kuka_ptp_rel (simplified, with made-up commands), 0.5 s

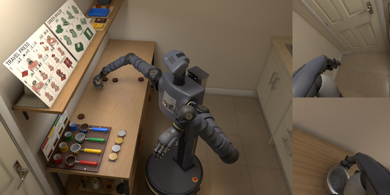R joints 70 90 -121 52 110 -17 23, 287 -848 24, -1 0 -100, 50 -87 0, 59, tips 15 6 124, 24 81 125, 6 79 125, -10 40 61, -21 40 55. L joints 110 73 -59 113 92 -106 39, 420 351 485, 0 0 -100, -100 0 0, 96, tips 15 12 123, 21 -106 124, 4 -106 125, -13 -107 122, -28 -104 102. Torso joints 694. Base. Camera 879 898 1440, -41 -63 -66, -84 55 -1

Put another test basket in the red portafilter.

R: PTP_REL {A1 3.72, A2 8.30, A3 10.60, A4 9.23, A5 -17.74, A6 -8.64, A7 6.47}
R: GRIP(43.0)
R: SET_ring({ring_x 0.2, ring_y 0.8, ring_z -3.9})
R: SET_little({little_x -1.2, little_y 1.4, little_z -2.6})
L: PTP_REL {A1 0.00, A2 0.09, A3 0.02, A4 0.02, A5 0.04, A6 0.02, A7 -0.05}
